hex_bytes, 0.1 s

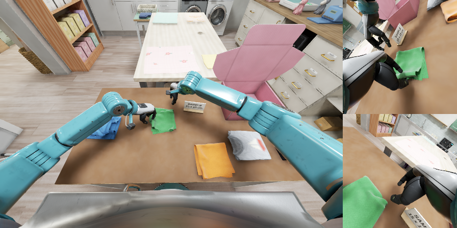R 5 478 444, -20 98 -5, -19 2 98, 20, tips 15 22 124, 15 72 125, 6 43 74. L -114 505 325, 0 100 0, -74 0 -67, 14, tips 15 -26 124, 15 -67 126, 7 -43 74. Base. Head 0 54. Camera 1365, 0 81 58, 100 0 0

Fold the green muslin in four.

800800800800800800CA580080080080080080080080080081F80A7FE7FE8018B7D8A800800800800800800800800800800800800800800
